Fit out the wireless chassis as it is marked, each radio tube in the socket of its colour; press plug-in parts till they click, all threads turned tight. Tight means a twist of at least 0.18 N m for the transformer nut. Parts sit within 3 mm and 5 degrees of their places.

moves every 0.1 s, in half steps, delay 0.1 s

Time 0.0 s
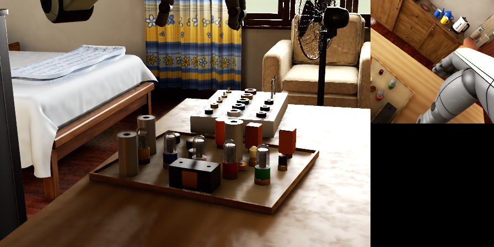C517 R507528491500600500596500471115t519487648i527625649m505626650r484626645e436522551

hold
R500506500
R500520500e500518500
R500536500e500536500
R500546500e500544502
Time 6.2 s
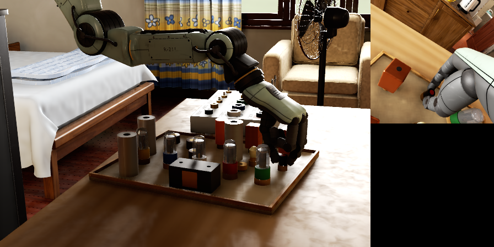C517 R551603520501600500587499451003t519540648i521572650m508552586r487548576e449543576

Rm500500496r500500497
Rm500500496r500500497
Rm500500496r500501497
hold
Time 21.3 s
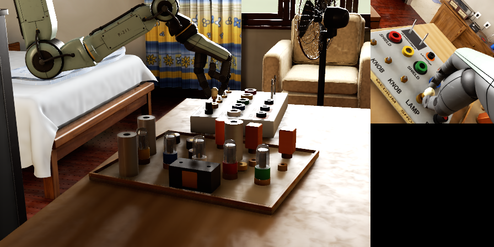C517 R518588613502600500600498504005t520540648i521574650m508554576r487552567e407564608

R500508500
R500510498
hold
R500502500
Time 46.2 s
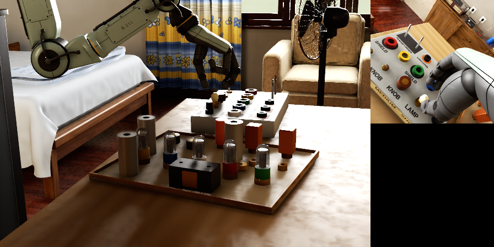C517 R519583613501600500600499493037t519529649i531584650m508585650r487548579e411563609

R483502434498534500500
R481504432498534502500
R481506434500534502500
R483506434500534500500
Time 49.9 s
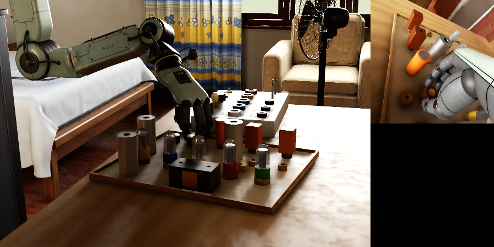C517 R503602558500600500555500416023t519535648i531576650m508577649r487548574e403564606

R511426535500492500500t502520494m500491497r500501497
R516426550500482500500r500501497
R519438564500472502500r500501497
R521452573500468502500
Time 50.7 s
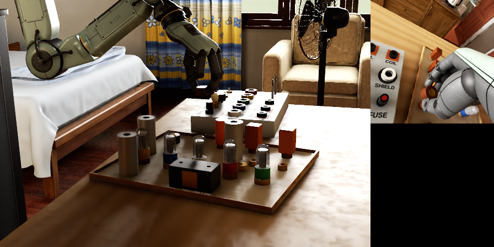C517 R510578581500600499578499438023t519535648i531576650m508577649r487551568e409563607

R521492577502466500500
R521494577502466500500
R521496577502466500500
R521498575502464500500
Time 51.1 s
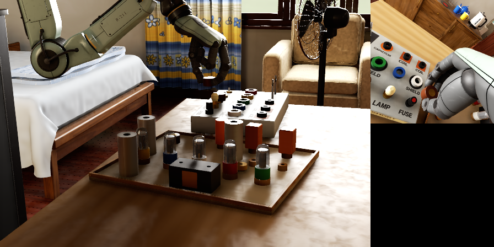C517 R515576598500600499592500461023t519535648i531576650m508577649r487552568e412563608

R521500575502464500500
R523500577502466500500
R521502577502466500500
R521506575500466500500
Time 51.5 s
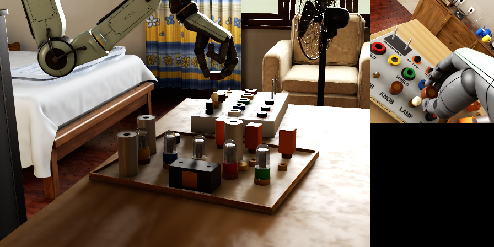C517 R520576615500600500599500486023t519535648i531576650m508577649r487552568e416562610

R521510575500466498500
R521516575502466500500
R520524569502468500500
R518532562502474500500
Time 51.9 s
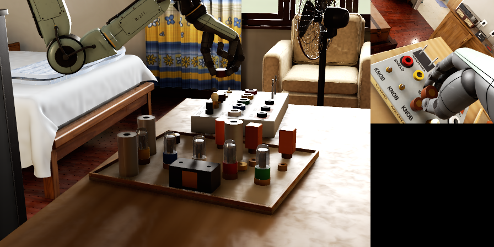C517 R524578632500600499599500513023t519535648i531576650m508577649r487552568e420561612

R511540545502484500500
R507544527
R503540514
R501530504
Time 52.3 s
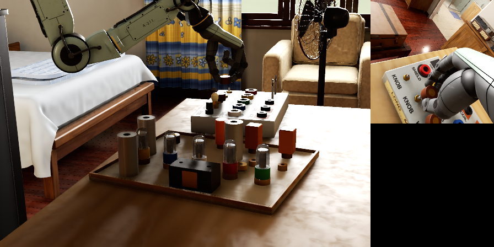C517 R527586643500600499597500526023t519535648i531576650m508577649r487552568e422561614

R500516500
hold
hold
hold
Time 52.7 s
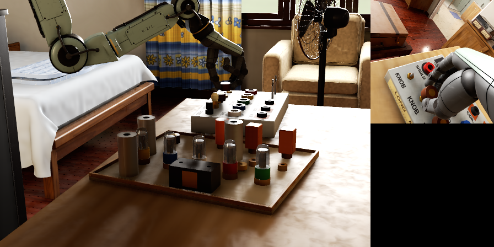C517 R528590644500600500597500526023t519535648i531576650m508577649r487552568e420561614

R500504498500500502500
R499508496499500504500
R500508498
R500506500
R498508500
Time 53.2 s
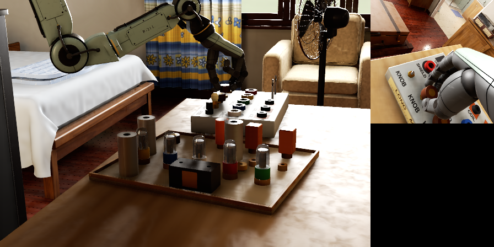C517 R527592643498600499597502526023t519535648i531576650m508577649r487552568e421561614

R498508500
R500506500
hold
hold
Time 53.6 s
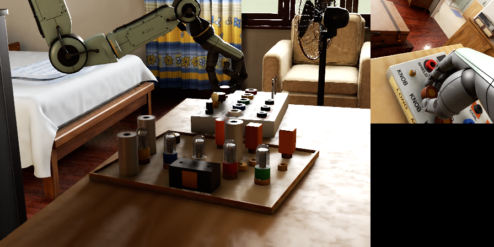C517 R527593643498600499597502526023t519535648i531576650m508577649r487552568e420561614

hold
R500504500t501510498i499494499m500496499
R500510500t500501500i500499500m500499500
Rt500499500i500501500m500501500
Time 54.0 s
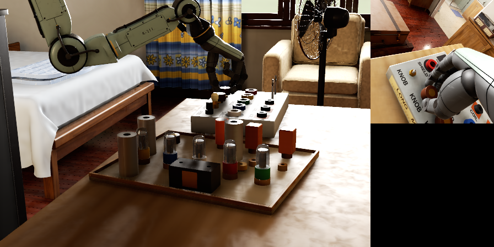C517 R527594643498600499597502526024t519534649i531577650m508578650r487552568e420561614

hold
R500494500t500500499i500501500m500501500
R500484500502500498500t500499500i500501500m500501500
R500476498t500496500i500504500m500505500
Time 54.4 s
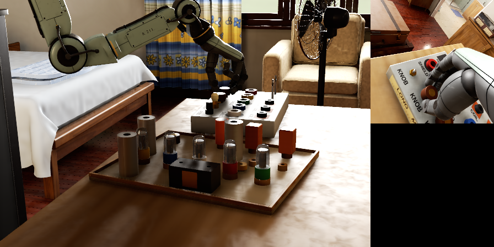C517 R527593643499600499597502526027t519532648i531578650m508579650r487552568e420561614

R498474498502500498500
R498482500t500498500i500504500m500502500r500499503
R500494500r500497507
Rr500497508
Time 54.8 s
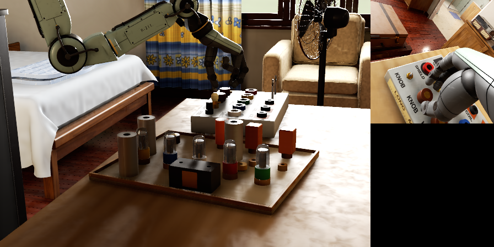C517 R527589643500600500597500526035t519529648i531583650m508583650r487551569e420561613

Rt500502500i499496499m500499500r500498509
Rt500505500i499493499m500496500
Rm500496500
Rt500504500i500496500m500495500
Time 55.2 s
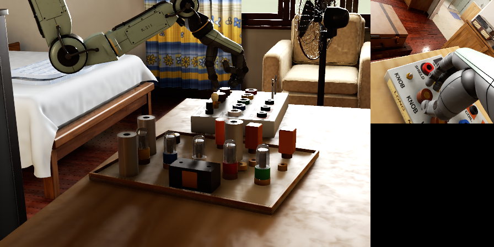C517 R527589643500600500597500526028t519532648i531578650m508580650r487548580e420561614

Rt500504500i500497500m500495500
Ri500496500m500495500
Rt500504500i500496500m500495500
Rt500504500i500496500m500495500
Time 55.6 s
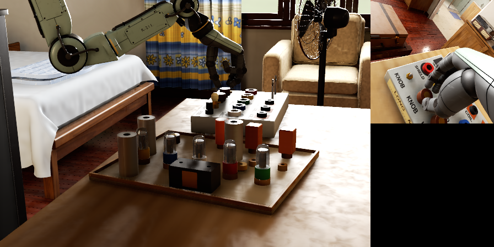C517 R527589643500600500597500526018t519537648i530574650m508574650r487548580e420561614

Rt500504500i500496500m500495500
Rt500504500i500496500m500496500
Rt500504500
Ri500499500
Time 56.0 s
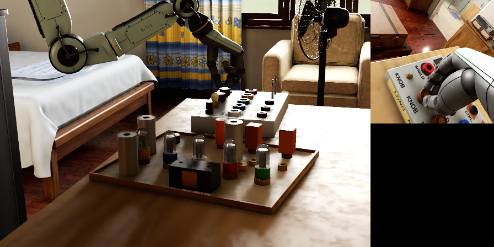C517 R527589643500600500597500526008t520542649i531569650m508568650r487548580e420561614

Rt501513496i499494498m499493497r500500498
Rt500501500i500499500m499500500r500501500
Rt501507498i500497499m500497499r500500499
R500502500t499495502i501503501m501503502r500500501
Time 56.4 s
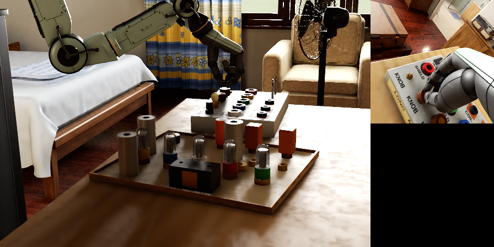C517 R527589643500600500597500526000t520548647i530566649m508565649r487549579e420561614

R500504500
R500506500i500502501m500503501
R500508500
R498514500
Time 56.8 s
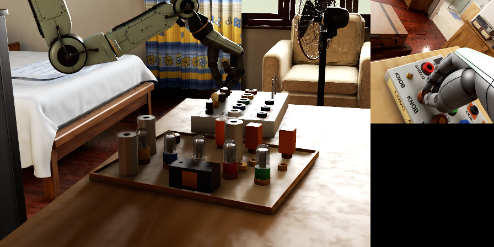C517 R527590643500600500597499526003t519545649i531567650m508567650r487549580e420561613

R498520498
R498520498
Ri500502501m500502501
hold
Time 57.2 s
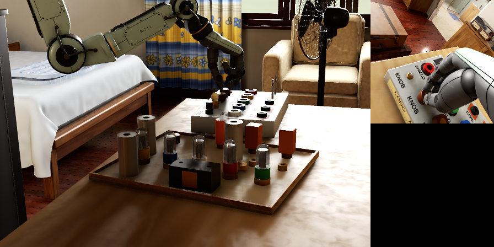C517 R527590643501600501597498526003t519545649i530567650m508567649r487549580e420561613

Rt501500500
Rt501500500i501503501
hold
R498524498m500502501
R498528498i501504501
Rm501503502
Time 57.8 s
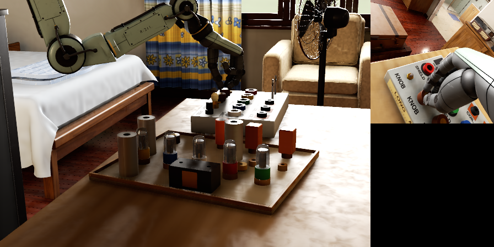C517 R528590644502600501597498526003t519544649i530566649m508567649r487549580e419561613

Rt501501500i501505502
hold
Ri501505502
Ri501506502m500504502
R498532498
R498538498t501501499i501507502
Rt501502499
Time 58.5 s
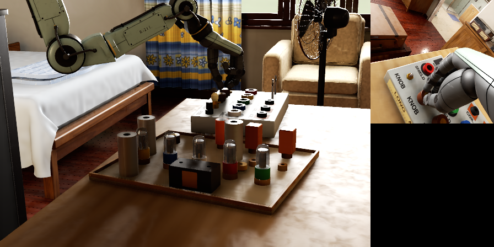C517 R528590643502600501597497526003t519544649i530566649m508567649r487549580e419561613

hold
Ri502508503m500505503
hold
Ri502509503
R498524498t501503500m501506503
R497508496i502510503
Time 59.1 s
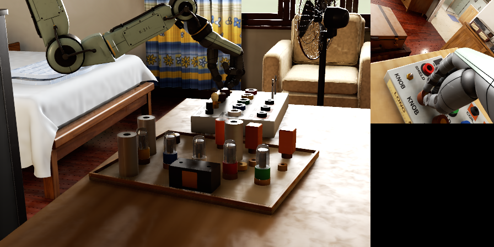C517 R528590644503600501597497526004t519543649i530565649m508567649r487549580e419562613

R497492496
R496474491t500498500i501509502m500505502
R486462470500506500500t500494500i499503499m500505500
R473464446500514500500t500491500i499502498m500505498
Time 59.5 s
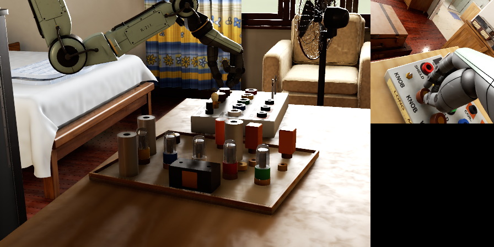C517 R527587642500600500597499526009t520546648i532575652m509572652r487549580e420562613

R463476426500524502500t500489500i499504498m500506498
R458486410500530502500t500489500i500507499m500508499
R457496405498534500500t500489500i500508500m499509500
R454504403498534500500
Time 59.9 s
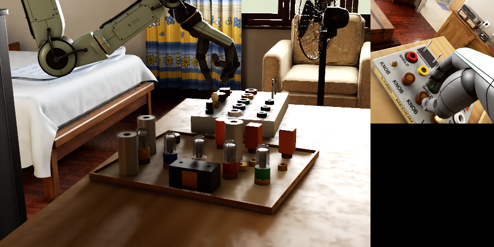C517 R519581627501600501600499509027t520534648i531580650m509580650r487549580e413563610

R452508401498534502500
R452510401498536502500
R454512401498536500500
R454516403498534500500
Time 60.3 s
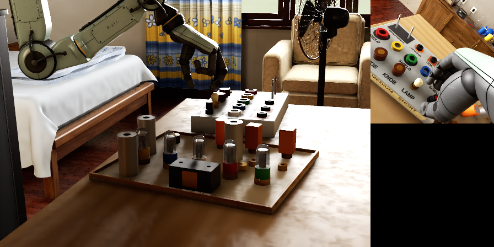C517 R509582606500600501599500483040t520527648i531585650m508586650r487549580e401564608

R454518403498534500500
R455520405498534500500
R459522414498532500500
R465526423498528502500
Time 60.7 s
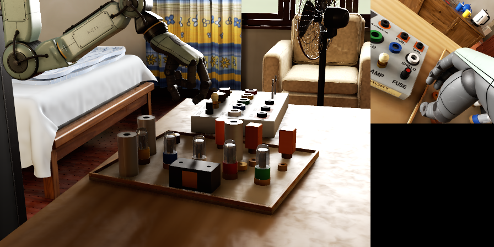C517 R499586584501600501591500458040t520527648i531585650m508586650r487549580e392564609

R472530438498520502500
R479532453496512501500
R486532472
R493530487498502500500
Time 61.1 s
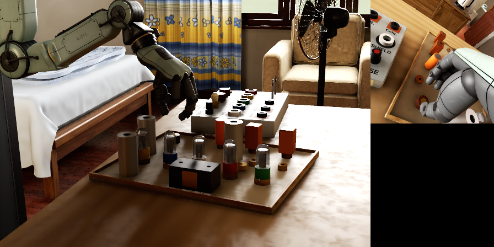C517 R492592571500600501583500445040t520527648i531585650m508586650r487549580e388564611

R497518496
hold
R500502500
hold
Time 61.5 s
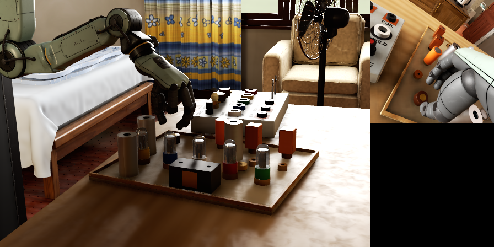C517 R491596569500600500583500444040t520527648i531585650m508586650r487549580e387564612

hold
R502510500
R504522499
R502532498
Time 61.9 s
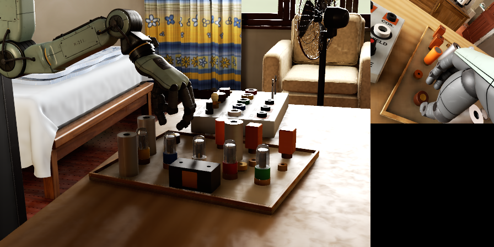C517 R491597569500600500583500444040t520527648i531585650m508586650r487549580e386564612

R502534498t500502500i500498500m500498500
R502530500t500505500i500495500m500495500
R500524500i500494500m500494500
R500514500t500504500i500494500m500494500
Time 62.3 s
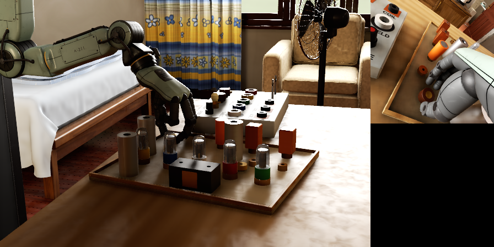C517 R492604569500600500583500444036t520529648i531583650m508584650r487549580e385564612

Rt500503500i500494500m500494500
Rt500503500i500494500m500494500
Rt500499500i500499500m501494500
Rt500503499i499497499m500498499
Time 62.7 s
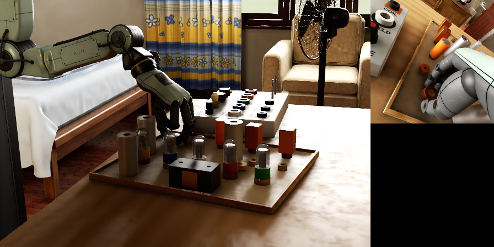C517 R492606569500600500583500444026t520531649i531576651m508577650r487549580e385564613

Rt501512497i499494498m500496497r500500497
R498498500t501517496i499493498m500495497r500500496
R500484502i499493498m500495498
R503466505i499492498m500494498r500500497
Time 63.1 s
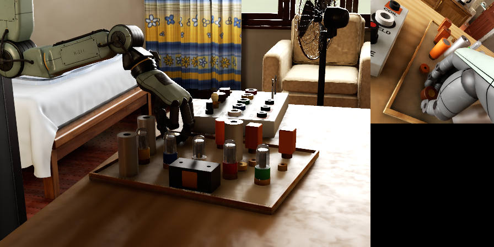C517 R492606569500600500583500444024t520532648i531575650m508575649r487549577e385564613

R510450520500496500500r500500497
R518444539500492500500t501515497r500500497
R526446560500484500500t502517496r500501497
R534452577502476502500t502519495i498491497m499492497r500501497
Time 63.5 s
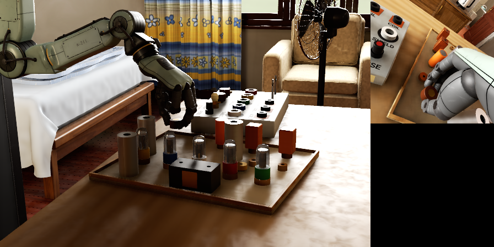C517 R494596573501600499584499446023t519533648i531575650m508575649r487549573e387564611

R539458586502472502500t502520494i498490496r500501497
R543464592500470500500r500501497
R543470593502470500500i498490497
R541476596502470502500r500501498
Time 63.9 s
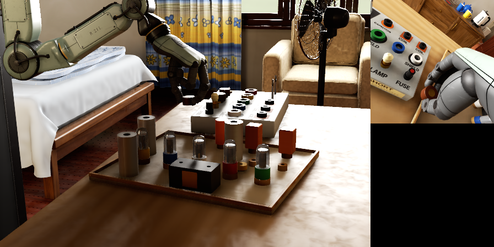C517 R502586592500600499593499464023t520534648i531575650m508575650r487550569e394564609

R543480595502468500500
R543482595502468500500
R543484595502468500500
R544486597502468500500
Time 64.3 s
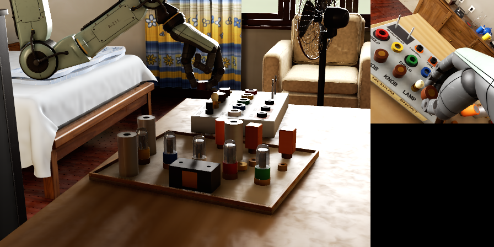C517 R512581613500600499599500487023t520534648i531576650m508575650r487551567e405564609

R544488597502468500500
R544492597502468500500
R545498595502468500500
R543504593502470500500
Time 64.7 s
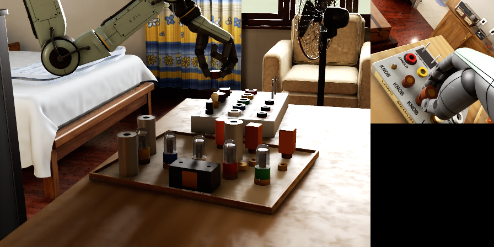C517 R521579634500600499599500511023t520534648i531576650m508575650r487551567e417562612

R539514586502472500500
R533524575502476500500
R525534554504486499500
R517540535504494497500
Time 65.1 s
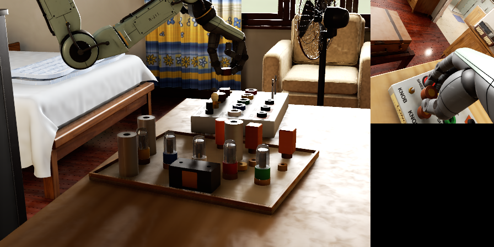C517 R530581653499600499595501532023t520534648i531576650m508575650r487551567e428559617

R510538518502498498500
R503534505
R500520500
hold
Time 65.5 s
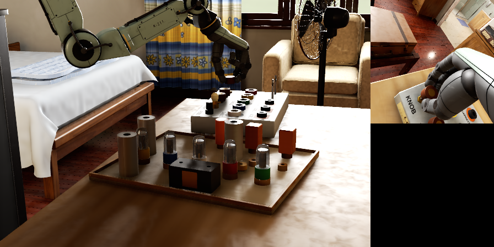C517 R532589658500600500594500535023t520534648i531576650m508575650r487551567e428559618

hold
hold
R500504498503500504500
R500508498504500507500
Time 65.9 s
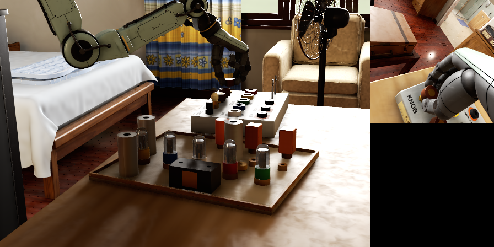C517 R532590658500600500594500534023t520534648i531576650m508575650r487551567e427559618

R502508498501500506500
R502508500
R500508500
R498508500
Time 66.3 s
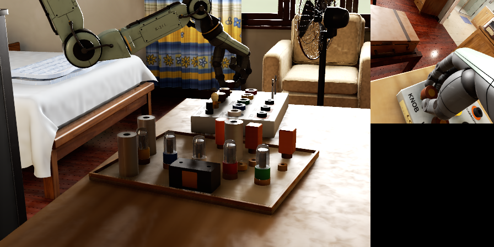C517 R532592658496600501594503534023t520534648i531576650m508575650r487551567e429559618

hold
hold
hold
R500500500
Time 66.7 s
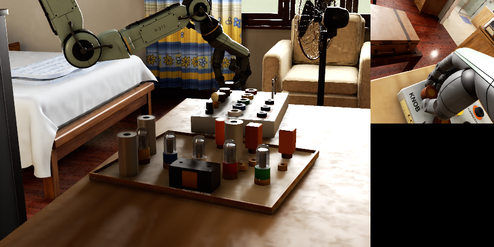C517 R532593658497600501594503534023t520534648i531576650m508575650r487551567e428559618

Rt501515496i499492498m500494498r500501500
R500506500t500505499i500497499m500498499r500501500
R500510500t500499500i500501500m500501500r500499500
Rr500499500
Rm500501500
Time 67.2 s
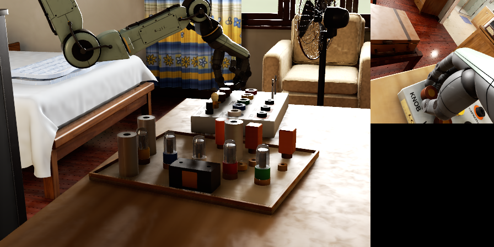C517 R532594658497600501594503534025t519532648i531576650m508576650r487551567e428559618

R500492500500500498500t500499500i500501500m500501500
R500482500499500496500t500497500i500503500m500503500
R498476500499500496500t500495500i500507500m500507500r500499503
R496474501499500496500t500497500i500505500m500505500r500499506
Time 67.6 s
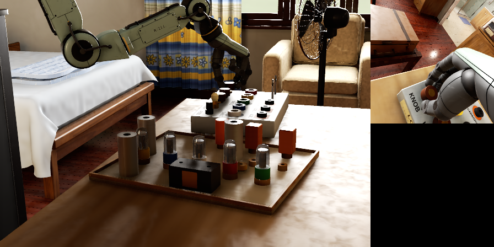C517 R532593658498600501594501534029t519530648i531578650m508578650r487551567e427559618

R498482500t500499500r500498509
Rt500501500r500499507
R500500500r500499505
Rt500502500i500497500m500498500r500500503
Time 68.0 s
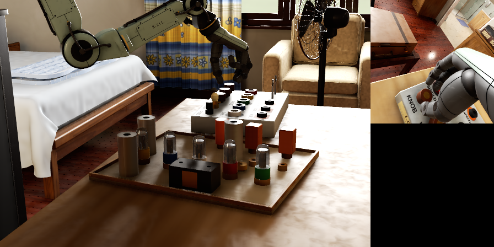C517 R532589658500600501594500534036t519528648i531583650m508583650r487549576e427559618

Rt500505500i500494500m500495500r500500502
hold
Rt500504500i500494500m500495500
Rt500504500i500494500m500495500
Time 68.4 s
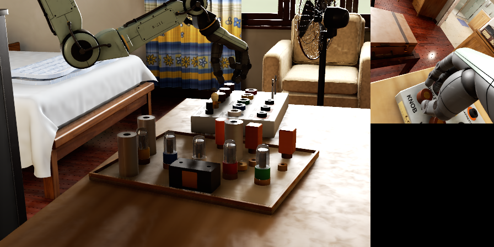C517 R532589658500600501594500534027t520532648i531578650m508579650r487548579e427559618

Ri500494500m500495500
Rt500504500i499494500m500495500
Rt500504500i499495500m500495500
Rt500504500m500495500
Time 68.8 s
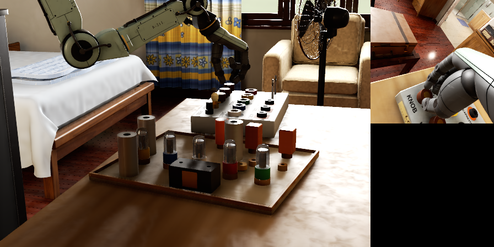C517 R532589658500600501594500534017t520536649i531571650m508573650r487548579e427559618

Rt500504500
Rt500504500
Rt500504500
Rt500503499i500498499m500498499
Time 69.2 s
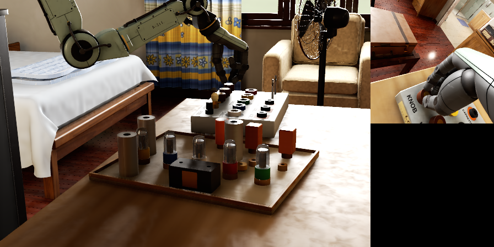C517 R532589658500600501594500534008t520541649i530568650m508568650r487548579e427559618

Rt501510497i499494498m500495498r500500497
Rt500499500i501500500m501500500r500500501
R500502500t500504499i500499499m500499499r500500499
R500504500t499497502i501503501m500503501r500500502
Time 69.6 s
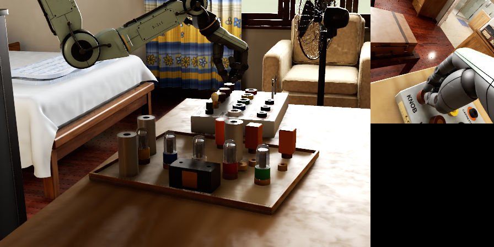C517 R532589658500600501594500534000t520548647i530564649m508565649r487548578e427559618

R500506498r500500501
R500508498
R498514500
R498522500498500500500t499497500i500502500
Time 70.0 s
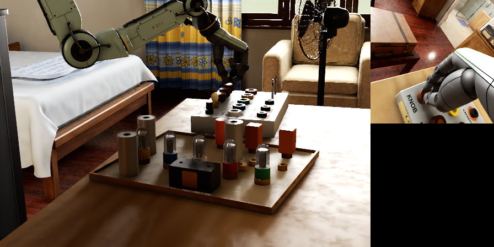C517 R532589658500600501594500534001t520547648i531566650m508567650r487548580e427559618

hold
R500522498t499497501i500503501
Rt499496501
Rt500502500i500501501m500499500r500500499
